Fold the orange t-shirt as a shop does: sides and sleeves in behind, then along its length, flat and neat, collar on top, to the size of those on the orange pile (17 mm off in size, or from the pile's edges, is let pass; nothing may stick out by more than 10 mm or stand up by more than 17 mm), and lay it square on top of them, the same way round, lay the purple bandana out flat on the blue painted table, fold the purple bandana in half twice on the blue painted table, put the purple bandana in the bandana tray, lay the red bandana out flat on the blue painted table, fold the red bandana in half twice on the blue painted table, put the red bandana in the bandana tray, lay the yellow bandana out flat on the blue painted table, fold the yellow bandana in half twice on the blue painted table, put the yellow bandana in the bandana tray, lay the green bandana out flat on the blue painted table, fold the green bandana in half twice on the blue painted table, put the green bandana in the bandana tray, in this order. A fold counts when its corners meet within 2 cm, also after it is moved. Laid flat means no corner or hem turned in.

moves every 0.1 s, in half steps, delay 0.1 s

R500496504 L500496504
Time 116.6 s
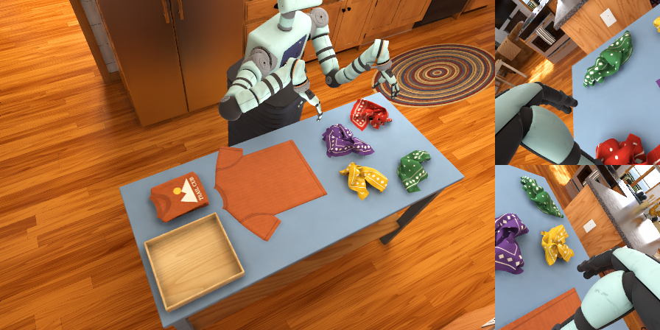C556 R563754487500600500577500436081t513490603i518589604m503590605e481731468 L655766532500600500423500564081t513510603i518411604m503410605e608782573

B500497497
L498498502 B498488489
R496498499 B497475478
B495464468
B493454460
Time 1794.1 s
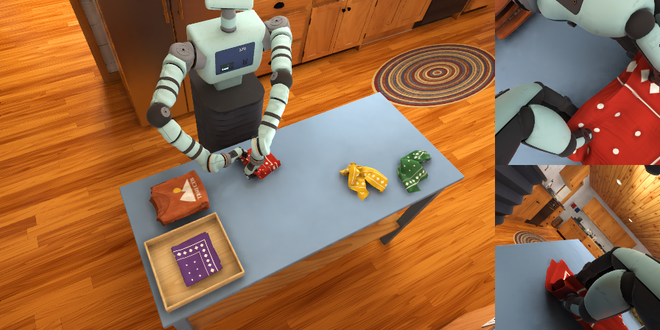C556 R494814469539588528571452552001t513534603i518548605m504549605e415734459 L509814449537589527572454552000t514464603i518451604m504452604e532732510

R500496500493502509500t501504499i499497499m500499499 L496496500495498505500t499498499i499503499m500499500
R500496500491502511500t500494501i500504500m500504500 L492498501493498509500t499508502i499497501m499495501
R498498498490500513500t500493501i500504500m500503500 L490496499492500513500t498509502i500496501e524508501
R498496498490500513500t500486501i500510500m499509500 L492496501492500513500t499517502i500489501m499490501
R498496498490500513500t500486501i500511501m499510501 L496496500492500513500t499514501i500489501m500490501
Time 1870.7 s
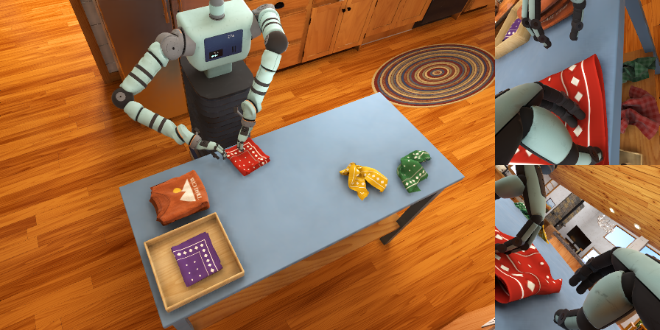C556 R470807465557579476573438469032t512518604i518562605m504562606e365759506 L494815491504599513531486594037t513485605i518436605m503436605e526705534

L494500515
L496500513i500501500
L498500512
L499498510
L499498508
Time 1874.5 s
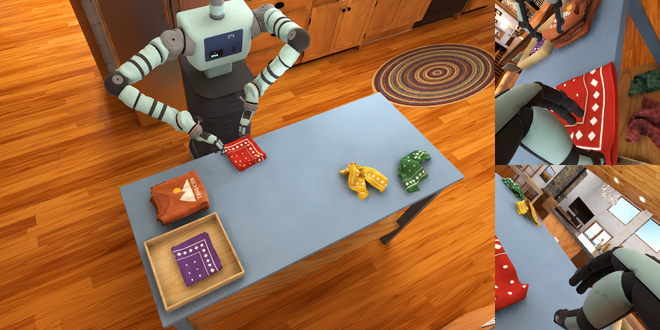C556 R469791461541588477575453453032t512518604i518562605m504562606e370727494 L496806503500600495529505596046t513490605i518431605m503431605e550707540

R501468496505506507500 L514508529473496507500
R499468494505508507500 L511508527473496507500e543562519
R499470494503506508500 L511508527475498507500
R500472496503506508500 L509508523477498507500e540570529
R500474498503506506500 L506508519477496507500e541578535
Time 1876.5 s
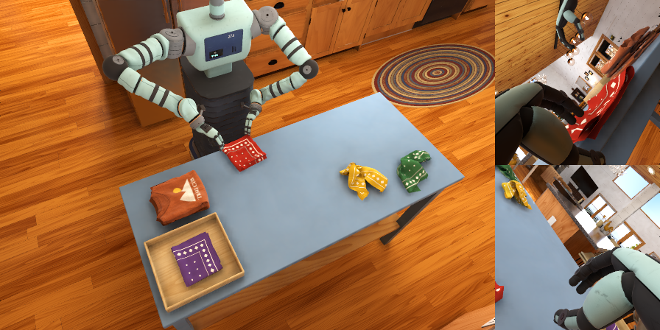C556 R468776457527594479574466442032t512518604i518562605m504562606e375708493 L500817510486572431515570570046t513490605i518431605m503431605e570759561

hold
hold
L500498498t500503500i500497500m500497500
L497500494t500505500i500495500m500495500
L497500490500498502500
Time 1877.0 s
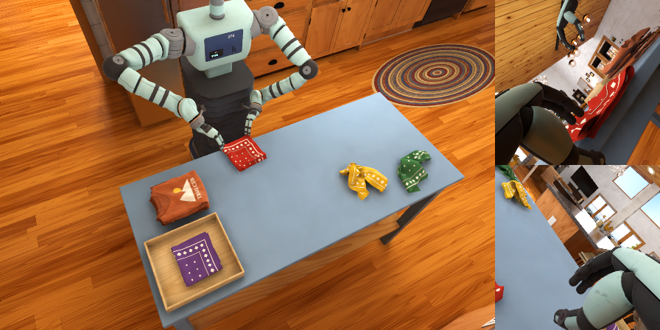C556 R468776457527594479574466442032t512518604i518562605m504562606e375708493 L500817510486571431514570569047t513491605i518431605m503431605e570759561

L499500488
L496500486
L496500484
L496498484
L496496486498500500500
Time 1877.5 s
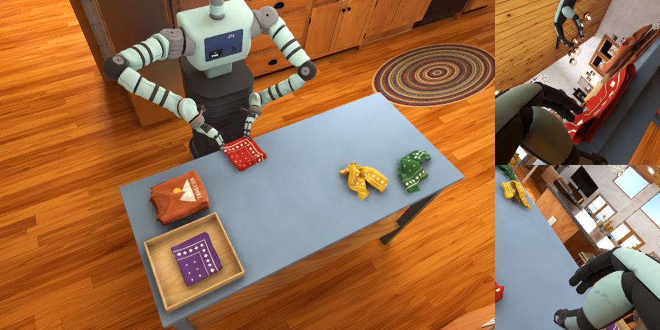C556 R468776457527594479574466442032t512518604i518562605m504562606e375708493 L499818506486571431513570570056t512495605i518427605m503426605e568760559

L498496484
L498496482
L496496482e490492483
L496496484
L498496486
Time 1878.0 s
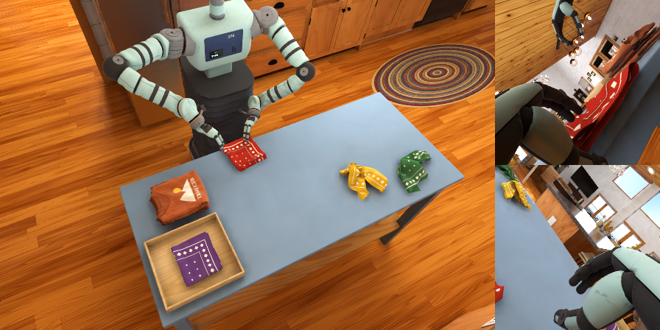C556 R468776457527594479574466442032t512518604i518562605m504562606e375708493 L498818500486570430513571569056t512495605i518427605m503426605e566759557

L498496486
L499498490
L500496496
L500494498
L500492500
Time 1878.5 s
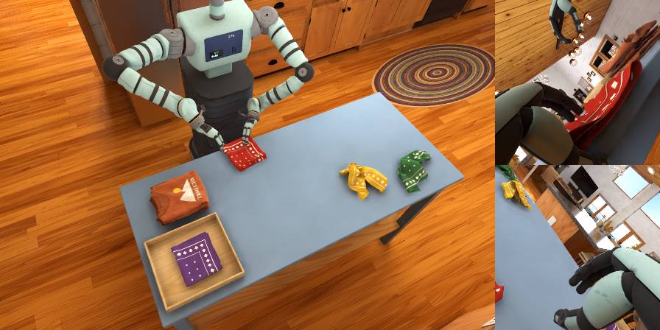C556 R468776457527594479574466442032t512518604i518562605m504562606e375708493 L498818497486571430513571569056t512495605i518427605m503426605e565758555

L500490502
L500488502
L500486500
L500486500
L500486502
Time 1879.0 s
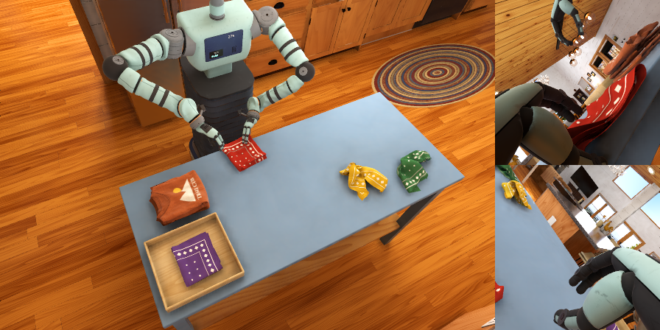C556 R468776457527594479574466442032t512518604i518562605m504562606e375708493 L497816496486570430513571569056t512495605i518427605m503426605e565757555

L502488502
L502490502
L500492502
hold
hold
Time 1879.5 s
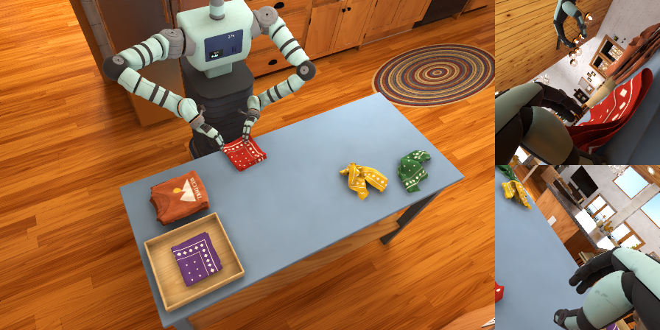C556 R468776457527594479574466442032t512518604i518562605m504562606e375708493 L497813496486571430513571569056t513495605i518427605m503426605e566756555

hold
L501498506i499501500
L501500508t500496500i499504500m500502500e498494496
L503500508500502500500t501490500i499507500m500504500e498494496
L501500506t501489500i500508500
L501500506t500498500i500503500m500504500
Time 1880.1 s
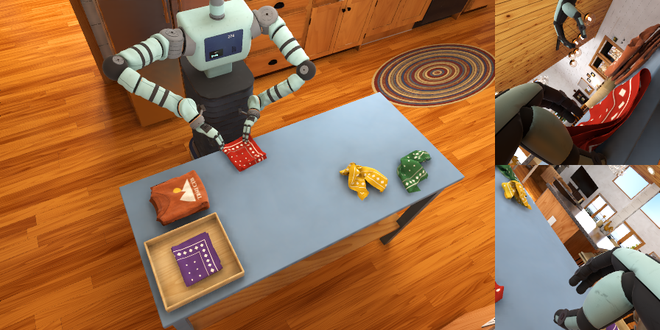C556 R468776457527594479574466442032t512518604i518562605m504562606e375708493 L498814497486571431514571569048t513490605i517431605m503429605e566755554

L503498508t499497500i500505500m500505500
L503500508t499497500i500504500m500505500
L501500506i500505500m500507500
L501500506t500496500i500505500
L501500508t500496500i500505500m500505500
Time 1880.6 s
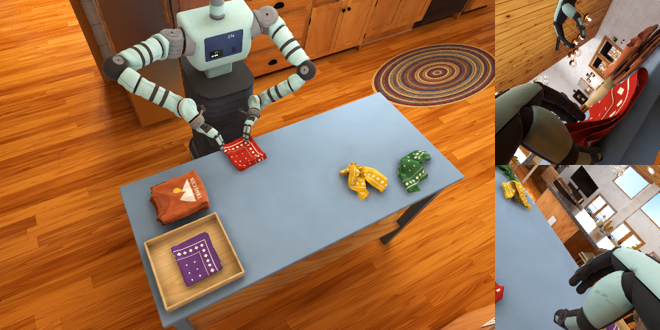C556 R468776457527594479574466442032t512518604i518562605m504562606e375708493 L498814498486571431514571569035t513485605i517438605m503436605e566756555

L501500508t500495500i500505500m500505500
L501500508t500495500i500505500m500505500
L501500508t500495500i500505500m500505500
L501500506t500494500m500505500
Lm500505500
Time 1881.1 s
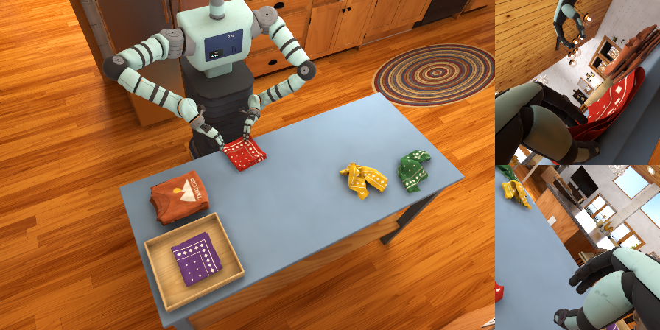C556 R468776457527594479574466442032t512518604i518562605m504562606e375708493 L498815500486571431514571569022t513479605i517446605m503443605e567757556

Lt500495498i500503499m500501499
L500496504t500497499i500502500m500502500
Lt500497499
Lt500493499i500504499m500503500
Lt501487496i500508497m500504498
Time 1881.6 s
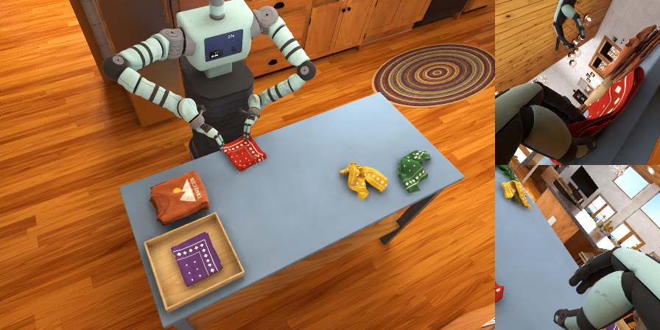C556 R468776457527594479574466442032t512518604i518562605m504562606e375708493 L498815500486571431514571569012t513473604i517448605m503447605e567757556

Lt500499501i500502500m500503500
L502498504t500500502i500501502m500504501
L503498506t500506502i500501501
L501500508i500504500m500504500
L501500508t500504500i500506500m500506500
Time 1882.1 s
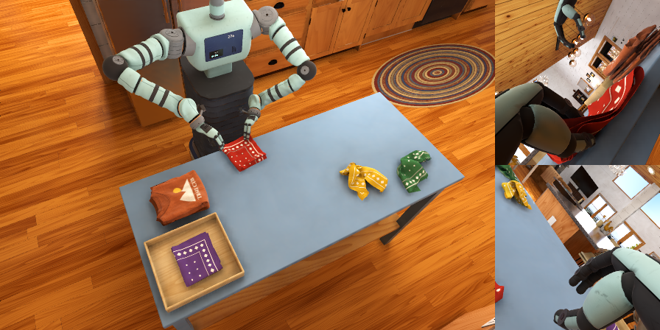C556 R468776457527594479574466442032t512518604i518562605m504562606e375708493 L498815500486571431514571569005t513470605i517452605m503452606e567757557

hold
Li500506499m500505500
Li500506498m500506500
Lt500494499m500502499
Lt501486496i499508497m501503497
Lt502479493i499511495m501505496
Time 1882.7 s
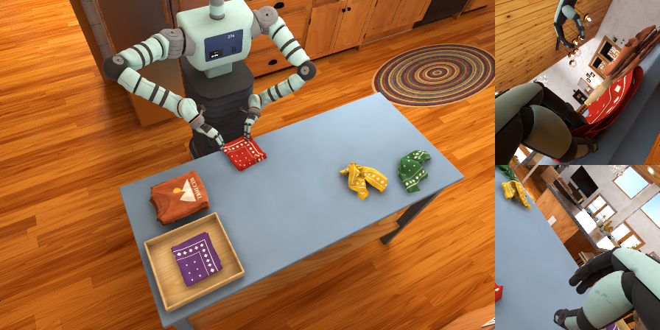C556 R468776457527594479574466442032t512518604i518562605m504562606e375708493 L498816501486571431514571569004t513475605i518459605m503459606e567757557

Lt502479492i499512494
Lt502480493
Lm500507497
Li500513495
hold
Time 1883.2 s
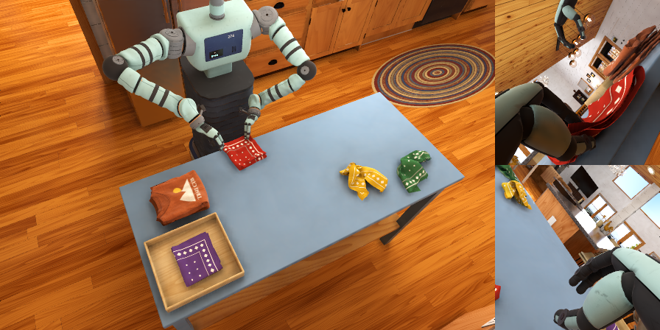C556 R468776457527594479574466442032t512518604i518562605m504562606e375708493 L498815501486570430514571569001t512472604i514458605m503458605e567757557

hold
Lt502479493m502508497
hold
hold
Li496512494
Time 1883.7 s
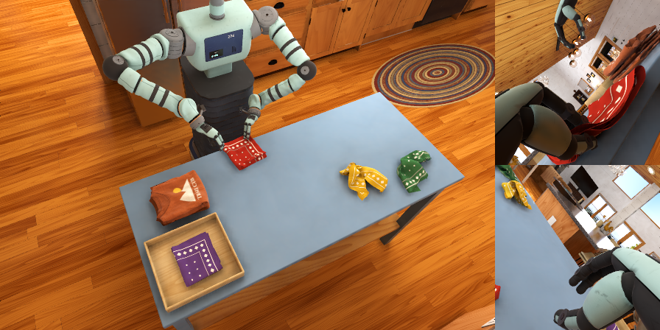C556 R468776457527594479574466442032t512518604i518562605m504562606e375708493 L498815501486570430514571569001t514472605i520460605m504458606e567757557

Lt501478492
L500496502
L500492500i498514494
L502486498
L501480496
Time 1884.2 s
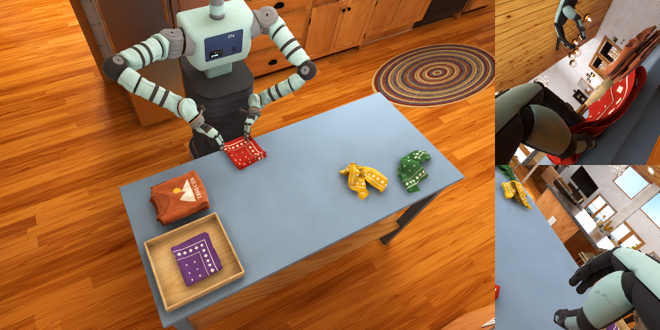C556 R468776457527594479574466442032t512518604i518562605m504562606e375708493 L498815501486571431514571569001t513471605i517459605m505458606e567757557

L500474496m499508496e503478490
L499472494
L499472492500502498500
L499470494
L501470492
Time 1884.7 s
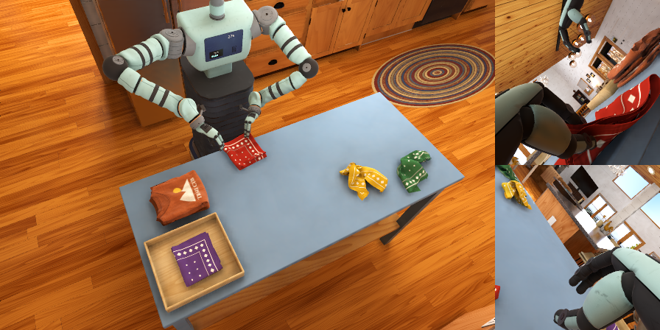C556 R468776457527594479574466442032t512518604i518562605m504562606e375708493 L498809499486571431515571569000t513472605i517459605m504458606e568752555

L503470490502500500500
L502468488502502500500e503464490
L502466486e502462488
L504464483502502500500
L504462481502502500500
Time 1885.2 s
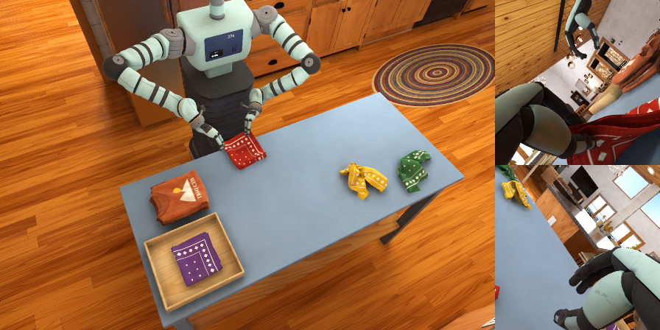C556 R468776457527594479574466442032t512518604i518562605m504562606e375708493 L499801495485572432516570570000t513472605i517459605m504458606e569744553

L505460479502502500500
L505460479502502500500e503454494
L505460479502502500500e499452492
L507460479502504500500
L510460481502504500500
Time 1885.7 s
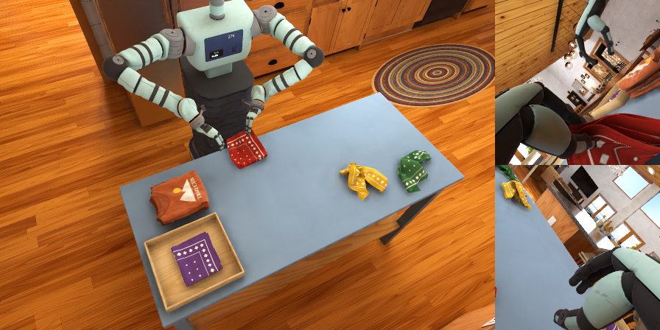C556 R468776457527594479574466442032t512518604i518562605m504562606e375708493 L500791489484573434518568571000t513472605i517459605m504458606e570733551

L510460481502502500500
L512458480504502500500
L514458482e500448502
L518454482504502500500
L520452479504502498500
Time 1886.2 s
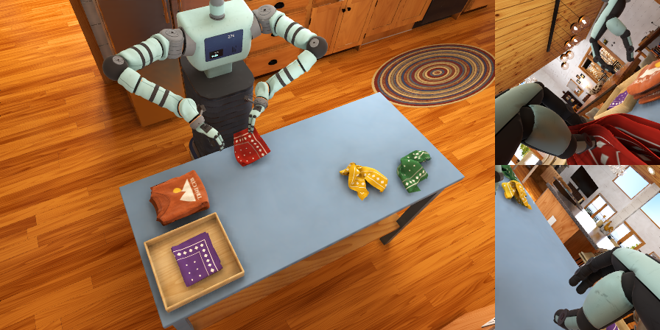C556 R468776457527594479574466442032t512518604i518562605m504562606e375708493 L503781483483575437520566573000t513472605i517459605m504458606e571720552

L523450477504502498500
L525448477506502499500
L528448478506502499500e500448514
L526448479504502498500e496448515
L526450479504502498500e496456515
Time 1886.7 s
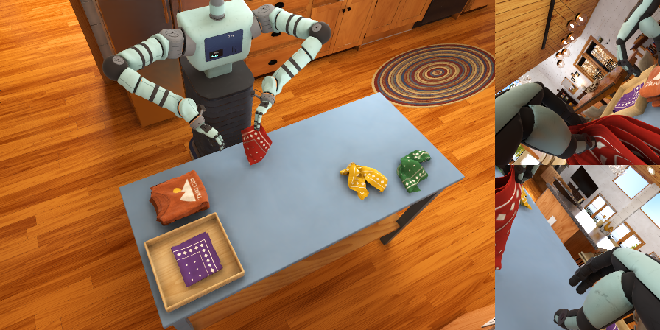C556 R468776457527594479574466442032t512518604i518562605m504562606e375708493 L509768476482579441522562576000t513472605i517459605m504458606e572706556

L524454481504502500500e498464514
L524456483504500500500
L522460485504500498500
L519468488
L515474490502502500500
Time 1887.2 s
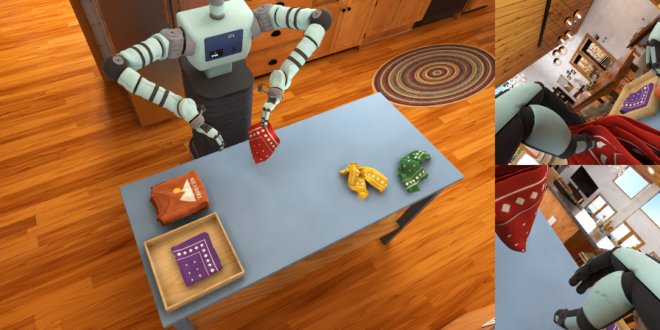C556 R468776457527594479574466442032t512518604i518562605m504562606e375708493 L516756470483581444524558578000t513472605i517459605m504458606e571695560

L511480495
L508486499
hold
L500496502
hold
